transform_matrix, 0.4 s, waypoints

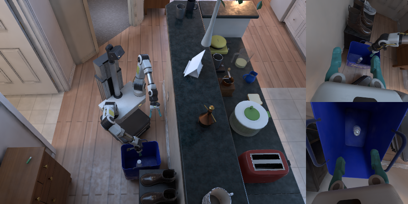R 448 -225 490, 0 0 -100, -96 28 0, 62. L 417 17 794, 64 -52 -57, -62 -78 0, 72. Camera 975 -666 2340, -36 42 -83, 73 69 3
right matrix: -0.279 -0.960 -0.001 0.448 -0.960 0.279 0.001 -0.225 -0.001 0.001 -1.000 0.490; gripper: 0.062
left matrix: 0.443 -0.625 0.642 0.417 -0.354 -0.781 -0.515 0.017 0.823 0.001 -0.567 0.794; gripper: 0.072

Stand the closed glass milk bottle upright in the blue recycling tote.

done
